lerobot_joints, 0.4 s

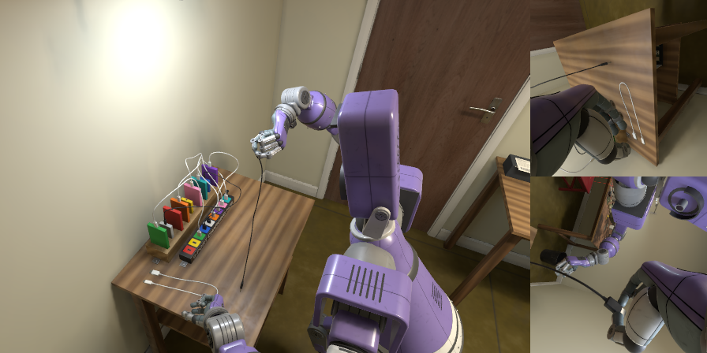R joints 112 63 -48 112 137 -60 -103, 451 -99 481, 65 63 -41, -68 73 4, 4, tips 18 33 107, 18 59 108, 6 45 63, -10 43 56. L joints 21 79 -6 134 67 -41 -90, 459 246 165, 88 5 -48, 21 85 48, 20, tips 15 -29 124, 24 -64 125, 7 -64 125, -10 -40 66. Torso joints 402. Base. Camera 176 589 1049, 24 -71 -66, -92 -38 8
{"right_j1.pos": 111.5, "right_j2.pos": 63.2, "right_j3.pos": -47.9, "right_j4.pos": 112.4, "right_j5.pos": 137.2, "right_j6.pos": -60.2, "right_j7.pos": -103.1, "right_grip.pos": 4, "right_thumb_x.pos": 18.0, "right_thumb_y.pos": 32.8, "right_thumb_z.pos": 106.6, "right_index_x.pos": 18.1, "right_index_y.pos": 59.0, "right_index_z.pos": 108.1, "right_middle_x.pos": 6.2, "right_middle_y.pos": 45.0, "right_middle_z.pos": 62.8, "right_ring_x.pos": -9.8, "right_ring_y.pos": 42.8, "right_ring_z.pos": 55.7, "left_j1.pos": 20.8, "left_j2.pos": 78.7, "left_j3.pos": -5.8, "left_j4.pos": 134.2, "left_j5.pos": 66.8, "left_j6.pos": -40.7, "left_j7.pos": -90.1, "left_grip.pos": 21, "left_thumb_x.pos": 14.9, "left_thumb_y.pos": -29.3, "left_thumb_z.pos": 124.3, "left_index_x.pos": 23.9, "left_index_y.pos": -64.1, "left_index_z.pos": 125.4, "left_middle_x.pos": 6.5, "left_middle_y.pos": -64.0, "left_middle_z.pos": 125.2, "left_ring_x.pos": -9.7, "left_ring_y.pos": -40.1, "left_ring_z.pos": 66.1, "t1.pos": 402.2, "forward.pos": 0.0, "left.pos": 0.0, "turn_left.pos": 0.0}

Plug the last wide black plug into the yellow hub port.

{"right_j1.pos": 113.3, "right_j2.pos": 61.0, "right_j3.pos": -39.3, "right_j4.pos": 88.5, "right_j5.pos": 152.3, "right_j6.pos": -86.5, "right_j7.pos": -119.3, "right_grip.pos": 0, "right_thumb_x.pos": 19.5, "right_thumb_y.pos": 48.0, "right_thumb_z.pos": 97.9, "right_index_x.pos": 20.9, "right_index_y.pos": 44.6, "right_index_z.pos": 99.5, "right_middle_x.pos": 6.2, "right_middle_y.pos": 44.7, "right_middle_z.pos": 63.2, "right_ring_x.pos": -9.8, "right_ring_y.pos": 42.5, "right_ring_z.pos": 55.8, "left_j1.pos": 20.9, "left_j2.pos": 78.8, "left_j3.pos": -5.7, "left_j4.pos": 134.2, "left_j5.pos": 66.9, "left_j6.pos": -40.8, "left_j7.pos": -90.0, "left_grip.pos": 21, "left_thumb_x.pos": 15.0, "left_thumb_y.pos": -28.8, "left_thumb_z.pos": 124.3, "left_index_x.pos": 23.9, "left_index_y.pos": -64.1, "left_index_z.pos": 125.4, "left_middle_x.pos": 6.5, "left_middle_y.pos": -64.0, "left_middle_z.pos": 125.2, "left_ring_x.pos": -9.7, "left_ring_y.pos": -40.1, "left_ring_z.pos": 66.2, "t1.pos": 401.5, "forward.pos": 0.0, "left.pos": 0.1, "turn_left.pos": 0.0}
